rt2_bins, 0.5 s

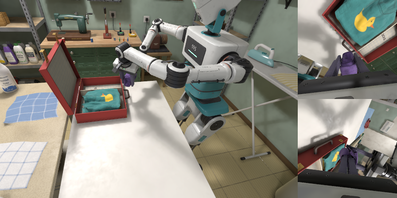R 486 -96 163, 51 79 -35, -11 46 88, 4. L 496 -77 145, -12 -33 -94, 83 -55 9, 51. Base. Camera 618 729 681, -24 -74 -63, -96 26 7

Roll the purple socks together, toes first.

0 128 128 128 128 128 128 255 128 128 128 128 128 128 167 128 128 128
